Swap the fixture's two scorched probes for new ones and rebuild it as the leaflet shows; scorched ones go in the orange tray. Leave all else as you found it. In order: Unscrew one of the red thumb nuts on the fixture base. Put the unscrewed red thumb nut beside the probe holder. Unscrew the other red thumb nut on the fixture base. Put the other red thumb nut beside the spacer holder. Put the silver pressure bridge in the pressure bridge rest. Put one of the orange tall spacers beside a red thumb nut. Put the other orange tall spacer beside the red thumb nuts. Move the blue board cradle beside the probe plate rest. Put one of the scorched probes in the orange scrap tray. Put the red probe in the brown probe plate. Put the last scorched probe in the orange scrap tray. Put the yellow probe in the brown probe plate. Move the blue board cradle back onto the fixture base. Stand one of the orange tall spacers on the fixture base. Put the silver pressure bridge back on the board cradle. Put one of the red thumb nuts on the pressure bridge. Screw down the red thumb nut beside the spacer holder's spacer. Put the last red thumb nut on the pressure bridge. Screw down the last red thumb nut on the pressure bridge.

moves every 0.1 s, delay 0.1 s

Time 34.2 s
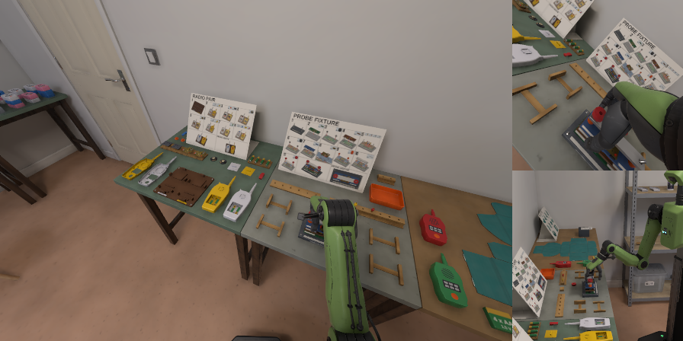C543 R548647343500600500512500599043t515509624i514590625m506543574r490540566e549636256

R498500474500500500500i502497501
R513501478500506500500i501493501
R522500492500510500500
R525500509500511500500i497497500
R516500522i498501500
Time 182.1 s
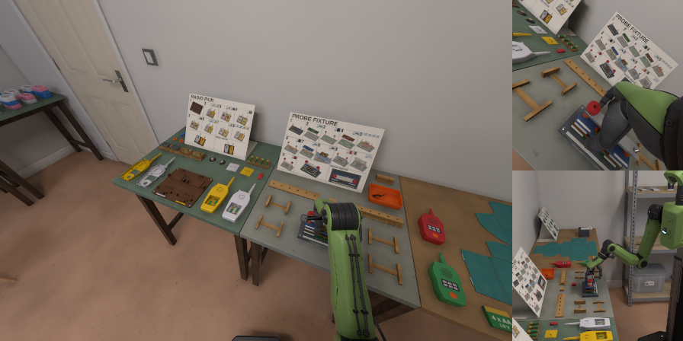C543 R554648339500600500521500598045t515508624i515592625m506543574r490540566e554637252

R481500486500492500500i500494501
R474500501500489500500i502491501
R477500517500490500500i503496501
R489501529i503501500
R505501528500501500500i502505500
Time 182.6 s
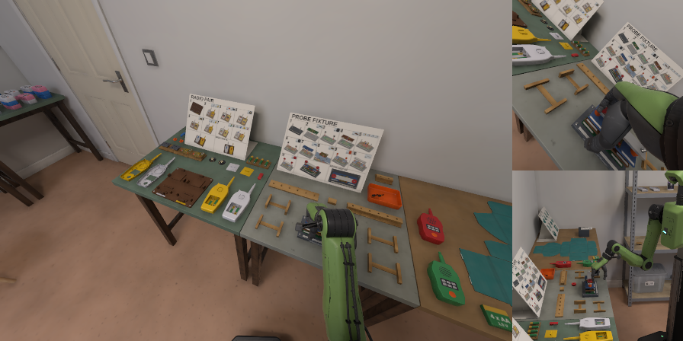C543 R547648341500600500509500600038t515508624i516577626m506543574r490540566e548637254

R520500518500507500500i500509500
R521499508500508500500i499508500
R512499502500505500500i498503500
R504500500i498500500
Ri498499500
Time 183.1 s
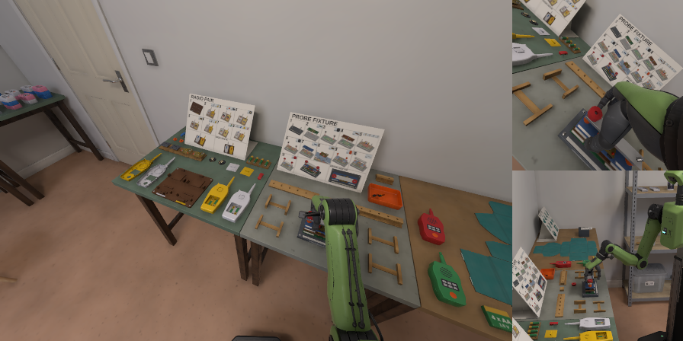C543 R552648345500600500518500598043t515508624i516587626m506543574r490540566e552636258

R500500501i499498500
hold
hold
R500500501
hold
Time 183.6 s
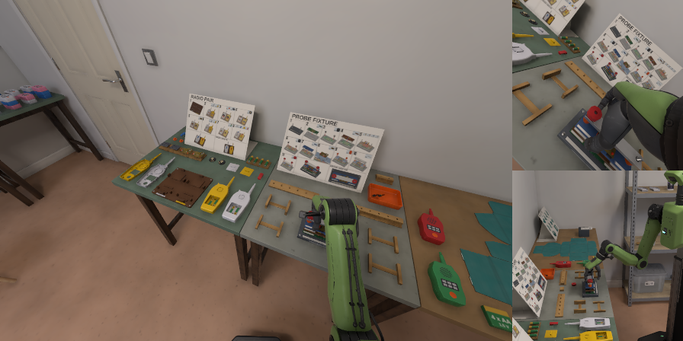C543 R552648345500600500518500598042t515508624i515586626m506543574r490540566e553636258

hold
hold
R505500488500503500500
R508500477500505500500
R499500473500500500500
R485500477500494500500
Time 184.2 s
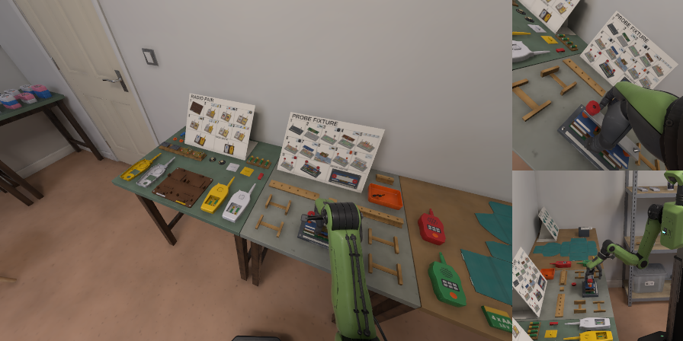C543 R554648339500600500521500598042t515508624i514587625m506543574r490540566e555637251

R477500492500490500500i501498500
R475500510500489500500i502498500
R484500525i502501500
R498501531500499500500i501505500
R514500523500505500500i500506500
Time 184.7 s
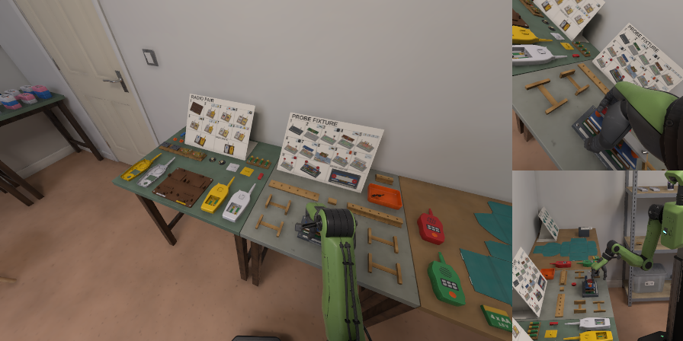C543 R546648341500600500508500600038t515508624i516579625m506543574r490540566e548637256

R525500510500510500500i499508499
R522499492500510500500
R513499478500507500500i499500500
R498500474501501500500
R485500478500494500500i500496501
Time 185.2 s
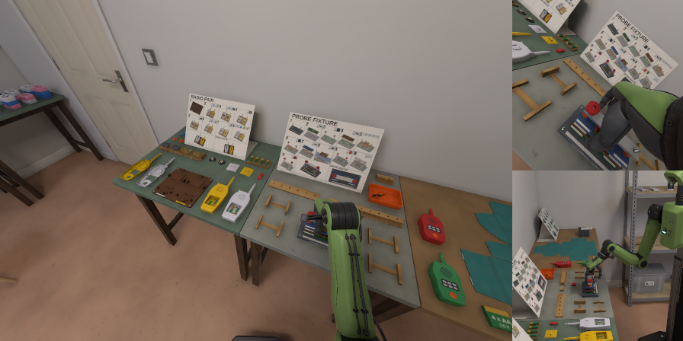C543 R554648339500600500521500598043t515508624i515589625m506543574r490540566e554637251

R478500492500490500500i501494501
R474500508500489500500i504491501
R477500524i504495501
R491501533
R512501525500504500500i501508500
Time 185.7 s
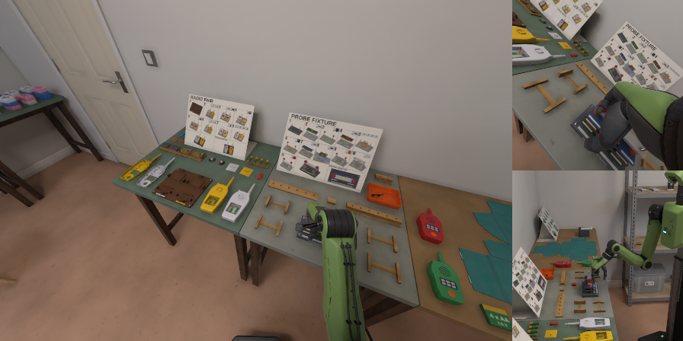C543 R547648341500600500509500600037t515508624i516575625m506543574r490540566e549637256

R525500512500509500500i500507500
R520499504500508500500i499504499
R511499501500505500500
R505500501i499500500
hold
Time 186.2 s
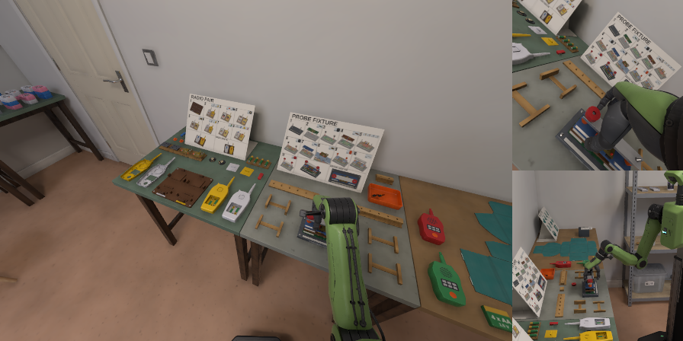C543 R554648346500600500520500598042t515508624i516586625m506543574r490540566e554635259

R501500501
hold
R499498500
R499494500
R501490500500501500500t500505500i499496500
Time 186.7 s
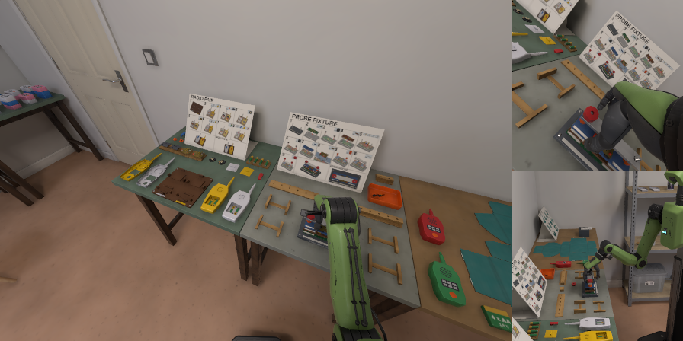C543 R554648346500600500520500598042t515508624i515585626m506543574r490540566e554635259

R505486503500503500500
R510486506500505500500t500505500i500496500
R520492512500508500500t500504500i500495500
R531498518500512500500t500504500i500495500
R538501521500514500500i500496500
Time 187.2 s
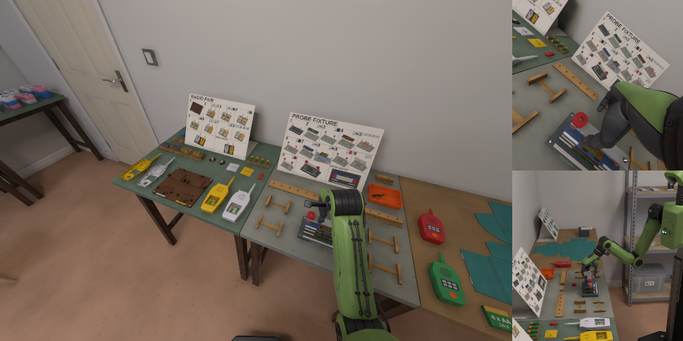C543 R561642350500600500530500595032t515514624i515579626m506543574r490540566e561632266

R542503523500515500500i500497500
R543507521500514500500t501508500i501491499m500500498r500500499
R541514517501513500500t500502500i500496499m500501500r500500501
R537525510501511500500t500499500i500502500m500500501
R533534503501508499500t500497500r500500501
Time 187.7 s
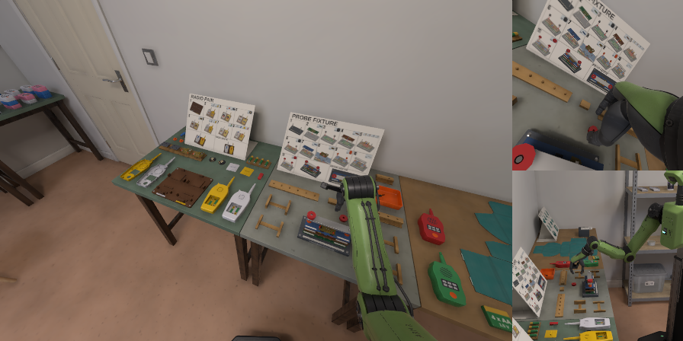C543 R582647361500600500554500584023t515520624i515572625m506544573r490540566e571626271

R525536499500505499500
R516534498
R508525499
R503516499501499500500
R501508499
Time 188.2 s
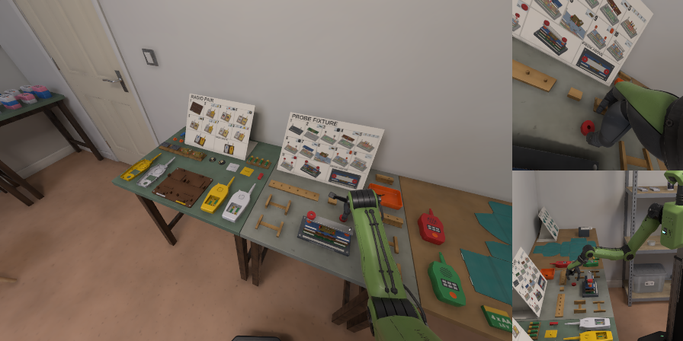C543 R592663361500600500559500581028t515518624i515576625m506543575r490540566e573627268

hold
hold
hold
hold
R499505500500499500500
R499511500500498500500
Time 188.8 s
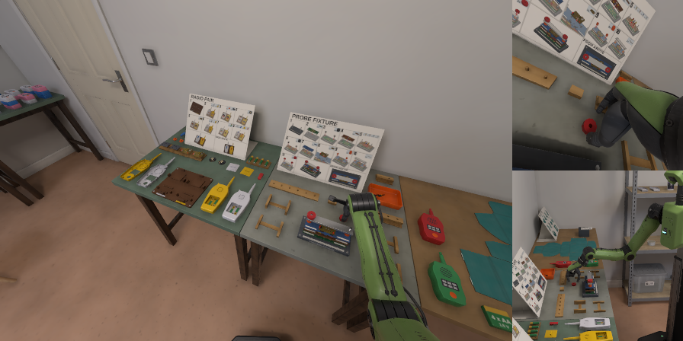C543 R592666361500600500558500582028t515518624i515576625m506543575r490540566e573627267

R499513500
R499511500500499500500t500505500i500496500
R499507500500499500500t500508500i500492500
Rt500506499i500495499m500500499r500500499
Rt500502500i500497500
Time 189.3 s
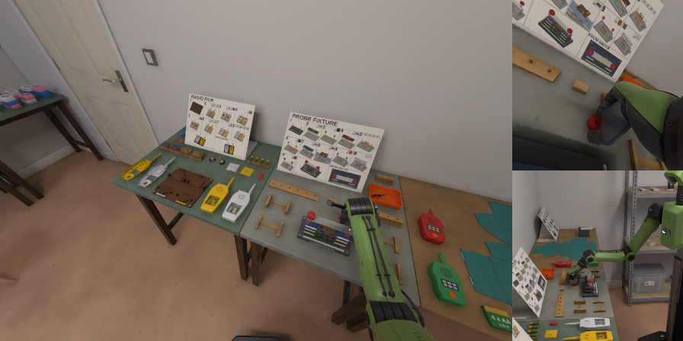C543 R592670361500600500556500583018t515524624i515570625m506543574r490540566e572628267

R500500500t500503500i500496500
Rt500502501
Rt500503500i500496500m500500501r500500501
Rt500501500
Rt500508498i501491498m500500499r500500499
Rt501514497i502485496m500500497r500500497
Rt501516496i502484495
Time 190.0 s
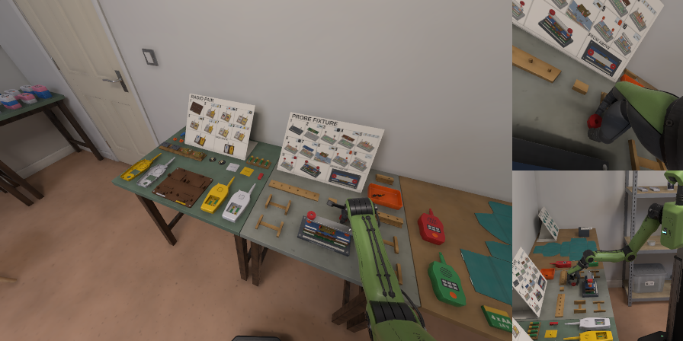C543 R592670361500600500556500583014t515526624i515567625m506543573r490540566e572628267

Rt501517495i502483495m500500497r500500497
Rt501517495m500500497r500500497
Rm500500497
R499500500m500500497r500500497
hold
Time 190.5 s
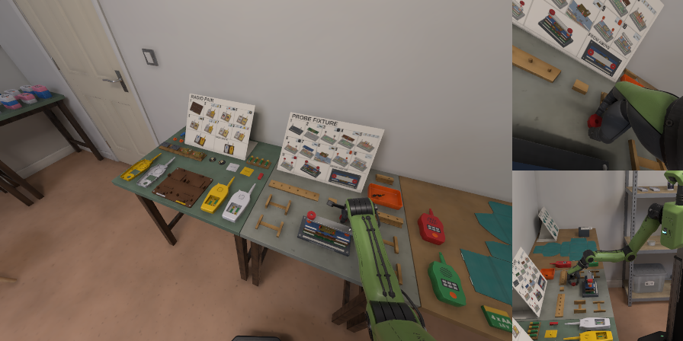C543 R591670361500600500556500583013t515527624i515566625m507543568r490540560e572628267

Rm500500497r500501497
hold
Rm500500497r500501498
R500496500
R500490500500501500500
R500479499500502500500m500501499r500501499
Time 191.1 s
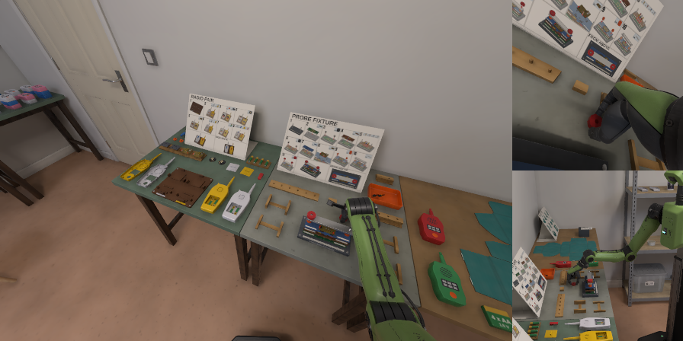C543 R591669361500600500556500583013t515527624i515566625m507543564r490541557e573628267

R500467499500504500500
R498457495500505500500
R495451487500505500500
R492455477499505500500
R488465467499505500500
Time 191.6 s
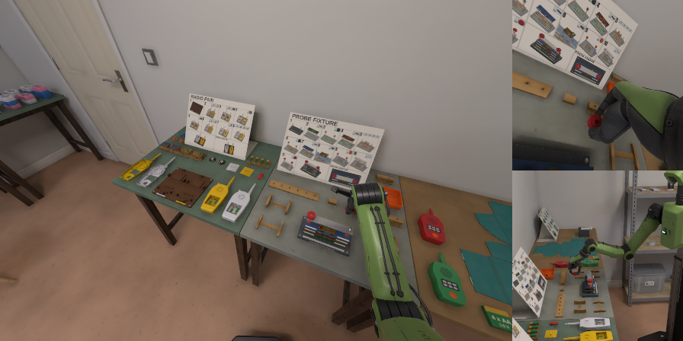C543 R589646355500600501563499577013t515527624i515566625m507544563r490542556e576626267

R486479461499504500500
R484492459
R486502465
R491508478499499500500
R495508489
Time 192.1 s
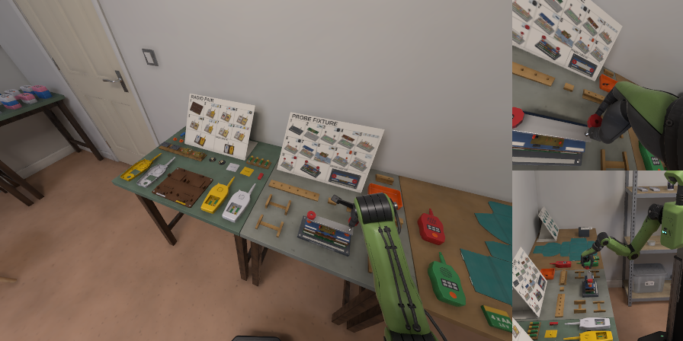C543 R583642337500600500566499575013t515527624i515566625m507544563r490542556e579629255

hold
R499502500
hold
hold
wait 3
R499501500
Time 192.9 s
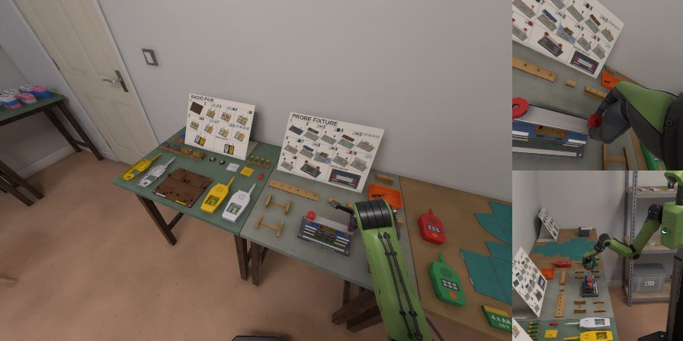C543 R582643336500600500565500576013t515527624i515566625m507544563r490542556e578630253

R499502500500499500500
R500503500
R500503500500499500500
R500503500500499500500
R500503500500499500500
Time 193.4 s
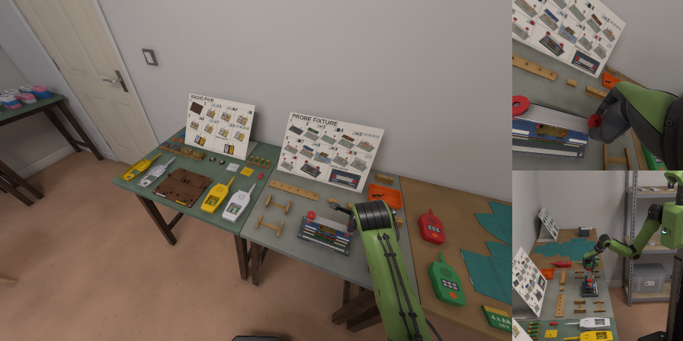C543 R582645336500600500564500577013t515527624i515566625m507544563r490542556e578630252

hold
hold
hold
R499501500500499500500
R500503500t500512497i502487497r500501500
R500503500t500504499i501495499r500501500
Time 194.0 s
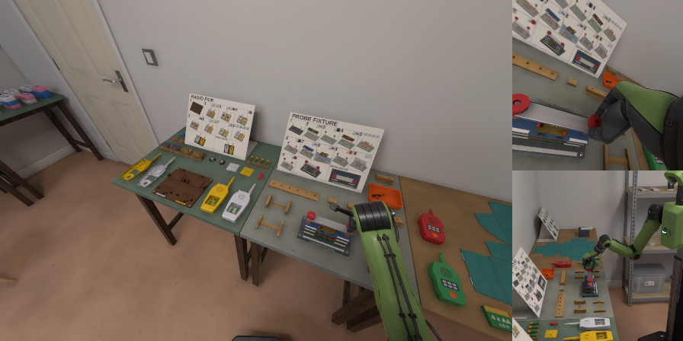C543 R582646336501600500563500578013t515527624i515566625m507544563r490542556e578630252

R500502500500499500500t500499500i500501500r500499500
Rt501498500i500502500r500499500
R500501500t501497500i500503500
Rt501496500i500504500
Rt500488500i500512500m500499505r500499504
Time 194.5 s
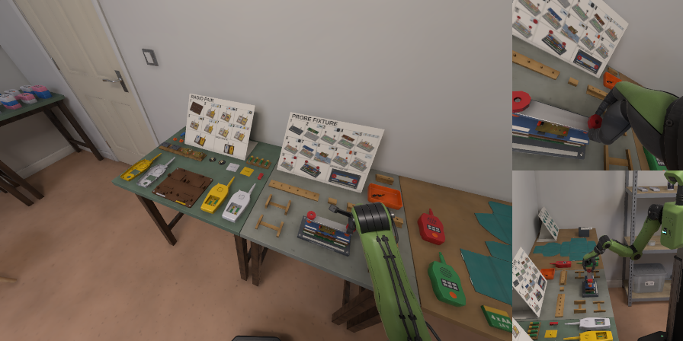C543 R582647336501600500563500578018t515524624i515569626m507544563r490542556e578630251

Rt500485500i500515500m500499507r500498506
R499500497500501500500m500499507r500498506
R499501490500502501500m500500506r500499506
R498502482500503501500r500500504
R496501473
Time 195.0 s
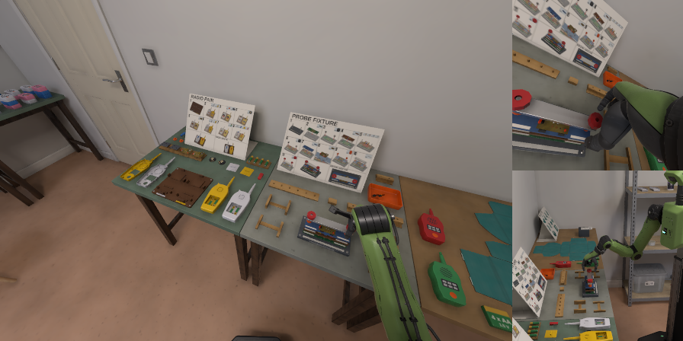C543 R582647333500600500564500577040t515509624i515585626m507543572r490540564e579631247

R490500472500499500500m500500501
R481500479500493500500
R477500493500489500500
R477499510500488500500i503495500
R486500524500491500500
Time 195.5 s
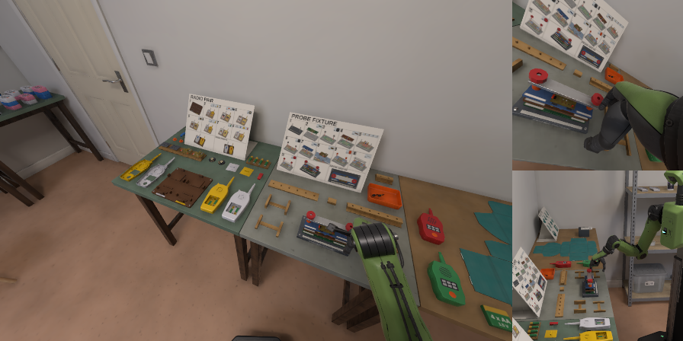C543 R575647324500600500557500582040t515508624i513583625m507543574r490540565e575633241

R502502530500498500500i503503500
R515502523500505500500i501506500
R523500507500511500500i500506500
R521500491500512500500i499505500
R510500478500508500500
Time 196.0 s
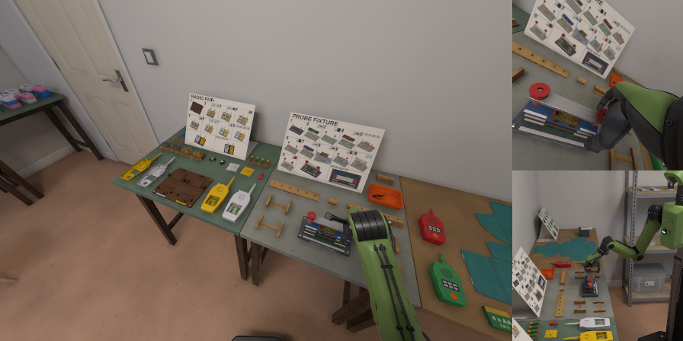C543 R579647332500600500561500579042t515508624i517587625m507543574r490540565e578631246

R496500474500502500500i498499500
R484499480500494500500i498495501
R477499492500489500500i500492501
R477499510500488500500i503490501
R484500525500490500500i504493501
